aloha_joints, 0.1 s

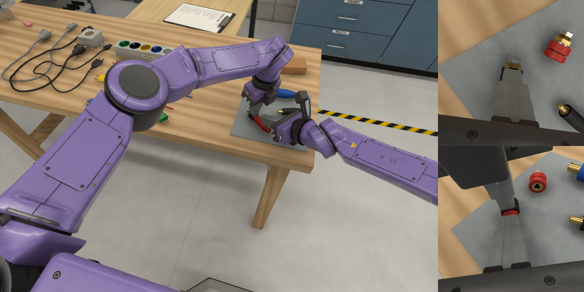R joints 80 34 79 91 53 16 24, 619 18 39, 54 69 -48, 79 -62 -1, 0. L joints 98 1 62 46 79 90 67, 649 61 41, 12 11 -99, 79 -61 2, 0. Torso joints 673. Camera 113 19 576, 56 16 -81, 28 -96 0
[1.703, 0.020, 1.086, 0.794, 1.385, 1.577, 1.176, 0.00, 1.398, 0.593, 1.379, 1.585, 0.924, 0.285, 0.412, 0.00, 0.673]

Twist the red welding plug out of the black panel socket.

[1.644, -0.026, 1.076, 0.694, 1.390, 1.573, 1.131, 0.00, 1.399, 0.554, 1.338, 1.532, 0.982, 0.255, 0.391, 0.00, 0.671]
